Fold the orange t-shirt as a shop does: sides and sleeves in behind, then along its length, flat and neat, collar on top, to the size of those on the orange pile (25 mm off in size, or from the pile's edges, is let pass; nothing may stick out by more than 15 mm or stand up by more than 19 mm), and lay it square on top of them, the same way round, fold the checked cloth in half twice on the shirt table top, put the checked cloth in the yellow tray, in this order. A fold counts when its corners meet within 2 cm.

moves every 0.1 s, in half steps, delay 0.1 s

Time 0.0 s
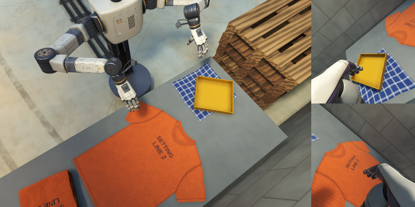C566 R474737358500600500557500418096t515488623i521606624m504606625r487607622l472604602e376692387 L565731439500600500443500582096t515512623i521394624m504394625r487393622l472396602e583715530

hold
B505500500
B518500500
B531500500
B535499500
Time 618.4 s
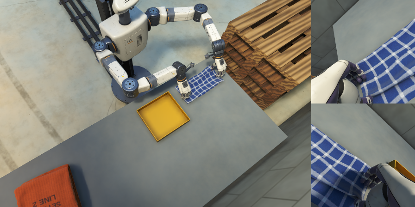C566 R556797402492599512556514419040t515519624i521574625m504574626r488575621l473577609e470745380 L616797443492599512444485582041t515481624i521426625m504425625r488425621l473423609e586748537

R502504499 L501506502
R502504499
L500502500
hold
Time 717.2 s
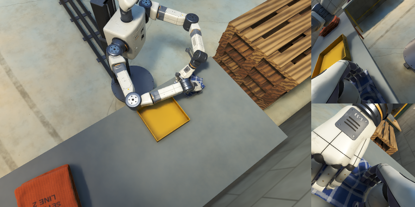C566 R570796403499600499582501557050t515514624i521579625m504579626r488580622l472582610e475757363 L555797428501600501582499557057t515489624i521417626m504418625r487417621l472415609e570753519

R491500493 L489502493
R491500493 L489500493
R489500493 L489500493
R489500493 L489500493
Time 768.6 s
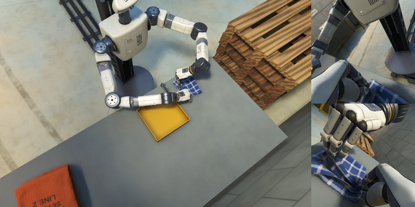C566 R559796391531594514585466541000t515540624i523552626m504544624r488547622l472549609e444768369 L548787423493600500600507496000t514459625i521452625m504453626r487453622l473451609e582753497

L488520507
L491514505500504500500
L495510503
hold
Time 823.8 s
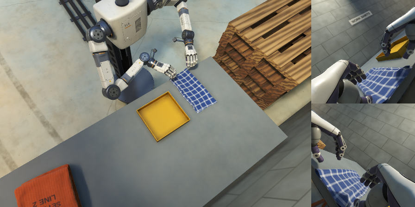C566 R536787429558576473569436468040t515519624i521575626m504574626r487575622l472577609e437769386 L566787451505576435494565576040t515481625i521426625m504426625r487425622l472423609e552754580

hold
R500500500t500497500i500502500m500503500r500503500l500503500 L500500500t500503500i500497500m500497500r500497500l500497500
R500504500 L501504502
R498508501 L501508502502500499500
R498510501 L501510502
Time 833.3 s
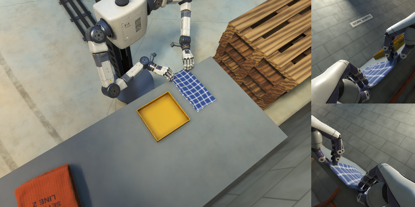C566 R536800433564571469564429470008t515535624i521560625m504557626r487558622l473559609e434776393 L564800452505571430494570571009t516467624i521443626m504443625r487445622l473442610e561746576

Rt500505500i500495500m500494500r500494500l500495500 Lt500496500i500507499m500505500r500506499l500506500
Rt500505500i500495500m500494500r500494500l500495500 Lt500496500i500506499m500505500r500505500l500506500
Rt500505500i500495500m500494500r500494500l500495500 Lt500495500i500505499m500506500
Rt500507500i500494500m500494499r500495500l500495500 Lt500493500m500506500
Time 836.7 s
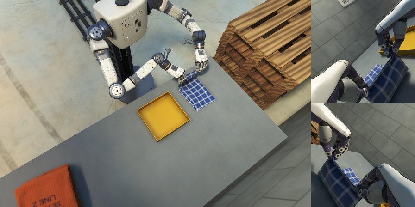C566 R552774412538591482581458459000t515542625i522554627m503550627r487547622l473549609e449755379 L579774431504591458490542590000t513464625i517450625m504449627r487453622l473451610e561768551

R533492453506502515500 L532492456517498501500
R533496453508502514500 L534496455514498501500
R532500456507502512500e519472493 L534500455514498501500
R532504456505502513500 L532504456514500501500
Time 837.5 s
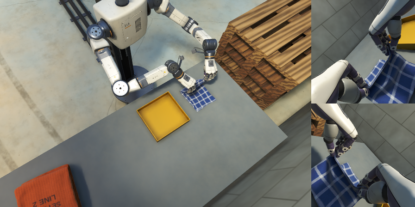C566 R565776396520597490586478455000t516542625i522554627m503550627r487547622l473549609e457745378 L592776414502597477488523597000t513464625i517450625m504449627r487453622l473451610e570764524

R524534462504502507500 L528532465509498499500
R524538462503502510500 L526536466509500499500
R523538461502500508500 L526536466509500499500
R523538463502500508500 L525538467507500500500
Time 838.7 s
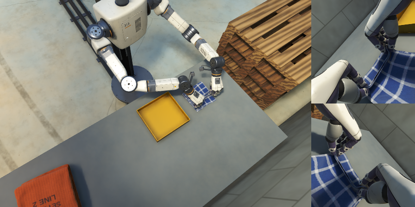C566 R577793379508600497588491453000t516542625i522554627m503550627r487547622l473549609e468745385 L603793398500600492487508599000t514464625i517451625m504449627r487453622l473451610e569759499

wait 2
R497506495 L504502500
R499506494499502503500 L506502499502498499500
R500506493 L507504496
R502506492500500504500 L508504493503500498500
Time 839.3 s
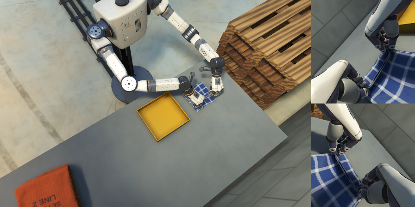C566 R577794379508600497588492453000t516542625i522554627m503550627r487547622l473549609e469745386 L604794397500600492487508599000t514464625i517451625m504449627r487453622l473451610e568759498

R504508491500500504500 L508506490503500498500
R505508488501500506500 L510506489504500500500
R505508488 L510506489504500500500
R506508487500502504500 L511506487504500500500
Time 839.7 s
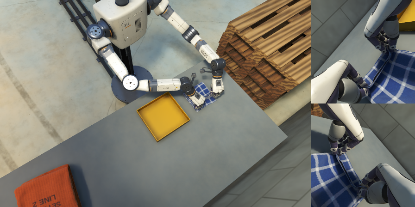C566 R578794378505600498588495453000t516542625i522554627m503550627r487547622l473549609e471744387 L605794395501600495487505599000t514464625i517451625m504449627r487453622l473451610e568757495

R505512488501502506500 L509510488504500500500
R505512488 L509510488504500500500
R503512489500500504500 L508510490
R502510492500500504500 L507508491502500499500
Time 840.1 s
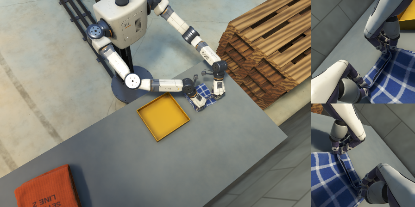C566 R580796376502600499588498452000t516542625i522554627m503550627r487547622l473549609e474743389 L607795393500600498487502599000t514464625i517451625m504449627r487453622l473451610e567754489

R501510495 L506508494502500499500
R499510494 L505506497
L503504498502500499500
hold
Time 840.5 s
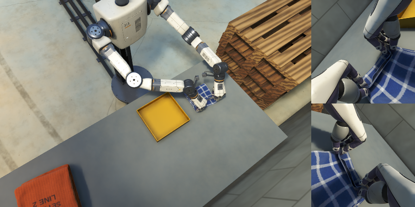C566 R580797375501600500588500452000t516542625i522554627m503550627r487547622l473549609e476742391 L608797391501600499487501599000t514464625i517451625m504449627r487453622l473451610e567752487

R498506497
hold
hold
R496500500 L502494503
R494494501 L499488505498500501500
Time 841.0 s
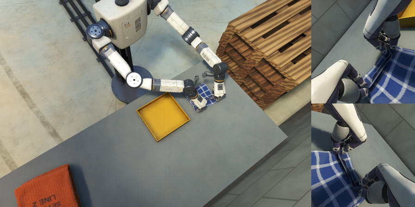C566 R580797375501600500588499452000t516542625i522554627m503550627r487547622l473549609e476742391 L608797391501600500487500599000t514464625i517451625m504449627r487453622l473451610e567752486

R491484505497500499500 L497480506496500500500
R490474511496500498500 L494472510
R486466515498500497500 L493462516496500500500
R483460519498500497500 L490456518496500500500
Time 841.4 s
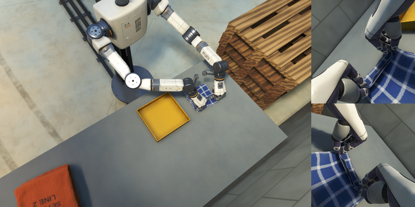C566 R579793376502600499588498452000t516542625i522554627m503550627r487547622l473549609e474742389 L607793392501600498487502599000t514464625i517451625m504450626r487453622l473451610e568753489

R484458521498500497500 L487456522496500500500
R484460524496500498500 L485456523495500499500
R482460525498500497500e483486480 L485456525496500500500
R481460527498498497500 L483458526496500500500
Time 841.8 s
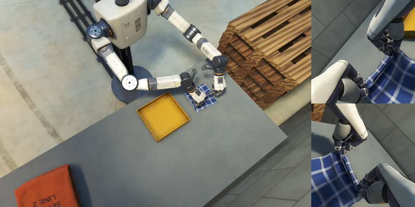C566 R576785380504600497588495452000t516542625i522554627m503550627r487547622l473549609e470741385 L604784396501600495487505599000t514464625i517451625m504450626r487453622l473451610e570754495

R480462528 L482460529
R480468528499500498500 L481462530497500499500
R481468530 L481464530
R479468531 L480466533498500501500
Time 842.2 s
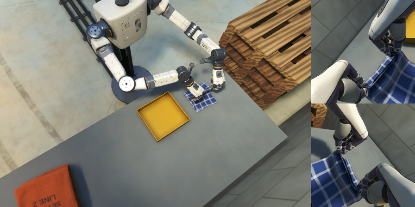C566 R572777386507600496588492452000t516542625i522554627m503550627r487547622l473549609e466739381 L601776401502600492487508599000t514464625i517451625m504450626r487453622l473451610e572755501

R477468532499500498500 L478466534498500501500
R477470532 L478466534498500501500
R481476530 L481472530498500501500
R484480524 L485478525498500501500
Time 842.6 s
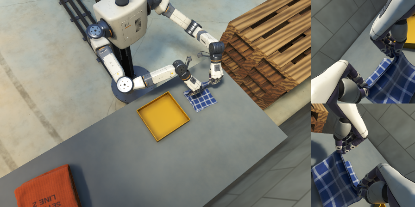C566 R568771393508600495587490452000t516542625i522554627m503550627r487547622l473549609e464738380 L596769407502600491486509599000t514464625i517451625m504450626r487453622l473451610e574755508

R488486519498498501500 L488484519
R489490513 L490488515
R495496508500500500500
R497498502
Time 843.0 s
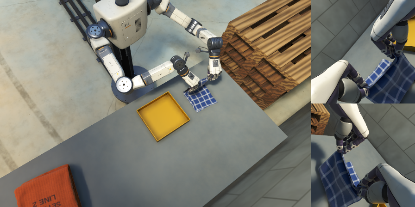C566 R565768397508599495588490453000t516542625i522554627m503550627r487547622l473549609e464737379 L594765411501599490486510599000t514464625i517451625m504450626r487453622l473451610e574756511

L500500500
hold
hold
R502502496 L502500496
R505504492 L506502490
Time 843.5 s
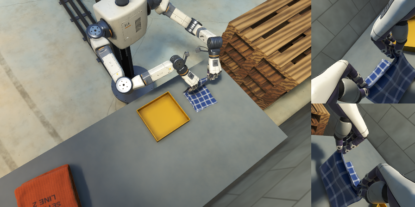C566 R565767397509600495587490452000t516542625i522554627m503550627r487547622l473549609e464738379 L593765412501599490486510599000t514464625i517451625m504450626r487453622l473451610e574756511

R509508488 L510506482
R513510483501502502500 L515508477
R515512477 L517510474502502499500
R517512474501502502500e508492502 L518514468
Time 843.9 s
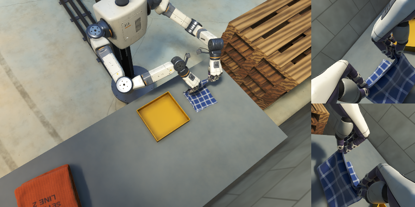C566 R567769395508600495587491452000t516542625i522554627m503550627r487547622l473549609e464738379 L595766408501600490486510599000t514464625i517451625m504450626r487453622l473451610e574755509

R519516473 L519516465502500499500
R519518473501502502500 L520518467502500499500
R517522474 L519522470504502500500
R517524474502502503500 L519524470
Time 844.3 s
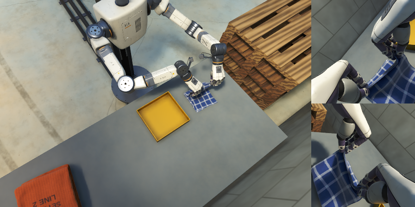C566 R570772389506600496587492451000t516542625i522554627m503550627r487547622l473549609e466737380 L599769402501600492487508599000t514464625i517451625m504450626r487453622l473451610e573753502

R515526475502502503500 L518526471504502500500
R514528476502502503500 L517530474
R514528476 L515530475504502500500
R515530477502502503500 L515532477
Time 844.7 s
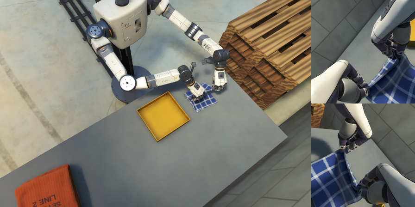C566 R574777384504600497586495450000t516542625i522554627m503550627r487547622l473549609e469738382 L603774396501600495489505599000t514464625i517451625m504450626r487453622l473451610e572751495

R513530478502502503500 L515532477504500500500
R511530479502502503500 L513534478504500500500
R510526482 L512530481
R508522486501500502500 L510524485502502499500
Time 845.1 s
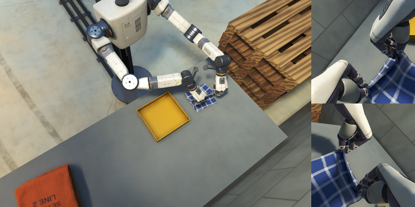C566 R576783380501600499586498448000t516542625i522554627m503550627r487547622l473549609e471739385 L605781392500600498490502599000t514464625i517451625m504450626r487453622l473451610e570749488

R506518490501500502500 L507518489502502499500
R502512492501502502500 L505512492
R502506496 L502508496502500499500
hold
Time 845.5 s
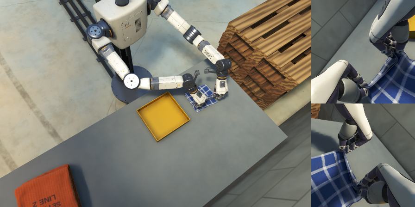C566 R578787378500600500585500448000t516542625i522554627m503550627r487547622l473549609e473740387 L607785389500600499491501600000t514464625i517451625m504450626r487453622l473451610e568748485

hold
R499500498
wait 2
R498502501 L502502499
R499506503 L502504499
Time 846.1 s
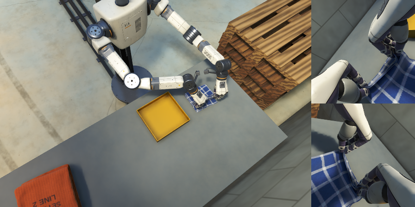C566 R578787377500600500585500448000t516542625i522554627m503550627r487547622l473549609e473740387 L607786389500600500491500600000t514464625i517451625m504450626r487453622l473451610e568748484

R498508504 L502508496
R498510504500502500500 L502512496500502500500
R498512504501504502500 L504514495
R499516503501504502500 L503516494500502500500
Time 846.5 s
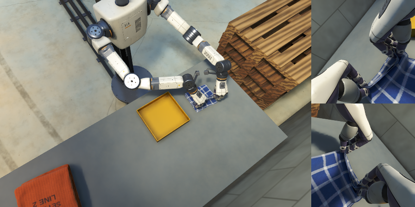C566 R578789378500600500585500447000t516542625i522554627m503550627r487547622l473549609e473741387 L607787388500600500491500600000t514464625i517451625m504450626r487453622l473451610e568748483

R500516500500504500500 L503518494
R501518497 L501520495500502500500
R501518495500502500500 L502520496
R501518495 L504520495500502500500
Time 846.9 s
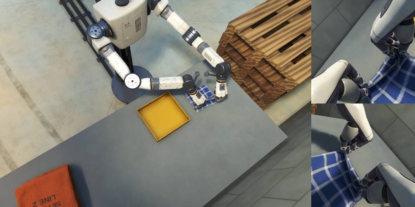C566 R578792378500600500583500445000t516542625i522554627m503550627r487547622l473549609e474742388 L608791387500600500492500600000t514464625i517451625m504450626r487453622l473451610e566747481

R501516495498502501500 L504516495
R501514495 L502514496
R502510496 L502510499
R501506497 L502508499500502500500
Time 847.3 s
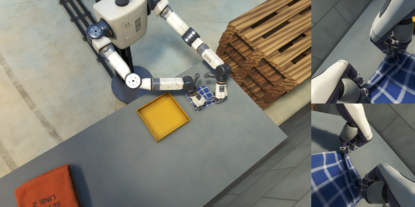C566 R578795377500600500583500444000t516542625i522554627m503550627r487547622l473549609e474743390 L608794386500600500493500600000t514464625i517451625m504450626r487453622l473451610e565747479

hold
R499502498
hold
hold
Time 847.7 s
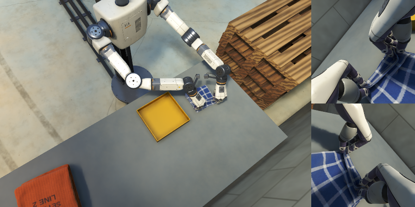C566 R578796377499600500583500444000t516542625i522554627m503550627r487547622l473549609e475743390 L608795386500600500494500600000t514464625i517451625m504450626r487453622l473451610e565746478

hold
R499494503 L500494504500498500500
R498486504e495490491 L498486508
R495476508499498498500e492488486 L495476512499498498500
R493472511 L492468514499498498500
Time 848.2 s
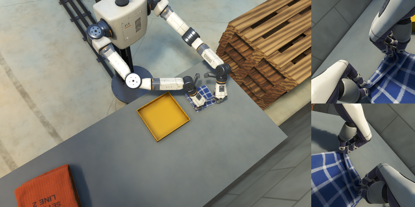C566 R578794377500600500583500444000t516542625i522554627m503550627r487547622l473549609e474743389 L608794387500600500493500600000t514464625i517451625m504450626r487453622l473451610e566747480

R490464518501496497500 L491458519497496499500
R488458519500496496500 L488454523
R485456523498496497500 L487452529497496499500
R484458524498496497500 L483452531496496500500
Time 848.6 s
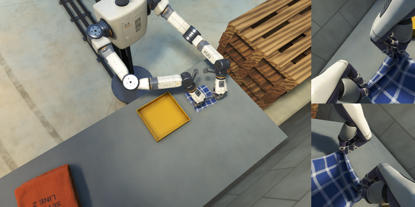C566 R576787381503600499584497446000t516542625i522554627m503550627r487547622l473549609e471741386 L606785391501600498491502600000t514464625i517451625m504450626r487453622l473451610e568750487

R483460526498496497500 L482454532496496500500
R481464530498496497500 L482456532496498500500
R480466533498496497500 L479458536496498500500
R478468534e485490486 L478460538496498500500
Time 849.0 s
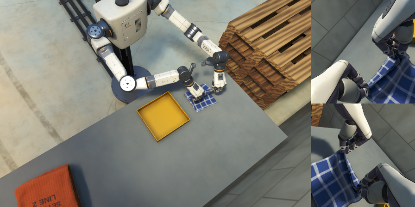C566 R573779386505600497585494448000t516542625i522554627m503550627r487547622l473549609e468740383 L602776397502600494489506599000t514464625i517451625m504450626r487453622l473451610e571753495

R476468538498498497500e487488487 L477462539496498500500e515504545
R477470539498496497500 L477466539
R479476536 L477472537498500501500
R481482530499498498500 L481478530498500501500
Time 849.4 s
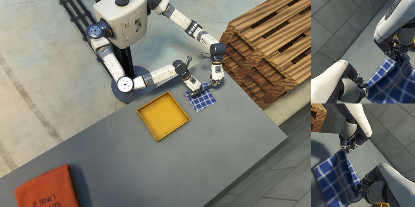C566 R568772394508600496586491450000t516542625i522554627m503550627r487547622l473549609e465739380 L597769405502600492487509599000t514464625i517451625m504450626r487453622l473451610e573754504

R486486524 L485484523498498501500
R490490518 L490488518498498501500
L494494510
hold
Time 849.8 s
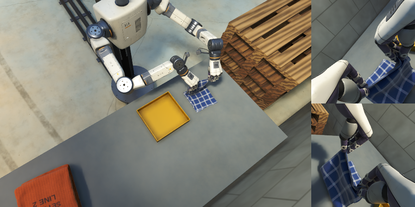C566 R565770398509599496586490451000t516542625i522554627m503550627r487547622l473549609e464738379 L594766409502599490486510599000t514464625i517451625m504450626r487453622l473451610e574755509

hold
hold
hold
R502502496 L502500496
R505504492 L504502491
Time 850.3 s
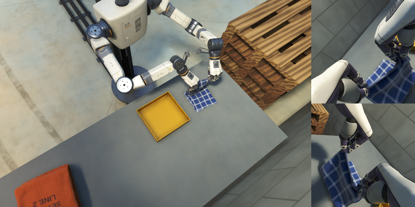C566 R565770398509600496586490451000t516542625i522554627m503550627r487547622l473549609e464738379 L594766409501599490486510599000t514464625i517451625m504450626r487453622l473451610e574755510

R508508486 L507506484500502500500
R510512482498498501500 L511510479
R515516477499498503500 L515512475503502501500
R518518475 L517516474
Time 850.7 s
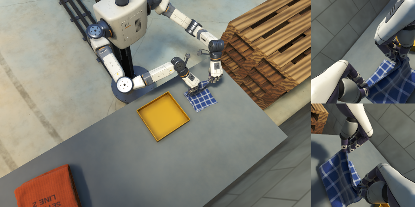C566 R567771396509600495587490451000t516542625i522554627m503550627r487547622l473549609e464739380 L596767407501599490487510599000t514464625i517451625m504450626r487453622l473451610e574755507

R517520474501500502500 L519518473
R515520475501502502500 L516520472502500499500
R515522475501502502500 L516522472504502500500
R514522476502502503500 L515524475504502500500
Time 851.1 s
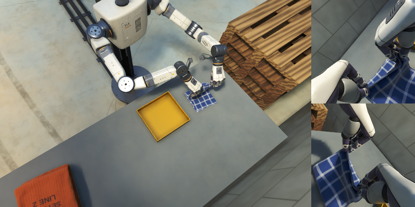C566 R570775391507600496587492451000t516542625i522554627m503550627r487547622l473549609e466739381 L599770401501600492488508599000t514464625i517451625m504450626r487453622l473451610e573753501

R513524478 L516526476504502500500
R513524478502502503500 L515526477
R513526478 L515528477503502501500
R511526479502502503500 L513530478504500500500
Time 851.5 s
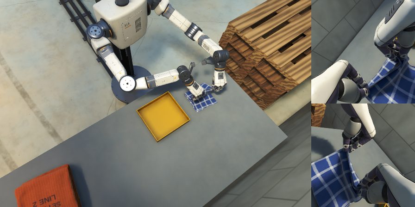C566 R573780386504600497586495450000t516542625i522554627m503550627r487547622l473549609e468740383 L602775396500600495489505599000t514464625i517451625m504450626r487453622l473451610e572751495

R511526479502502503500 L513530478504500500500
R511526479502502503500 L511530479504502500500
R509524481 L511526484
R508520486501500502500 L508520486502500499500
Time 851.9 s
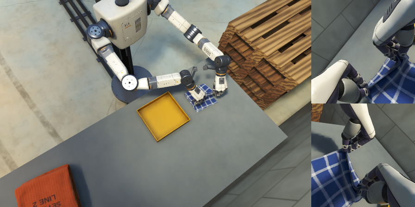C566 R575785382502600499586498449000t516542625i522554627m503550627r487547622l473549609e471741385 L605782392500600498490502599000t514464625i517451625m504450626r487453622l473451610e570750489

R506514490501500502500 L506516490502500499500
R502508492e507492500 L505512492
R501504495 L505506497502500499500
L502502499
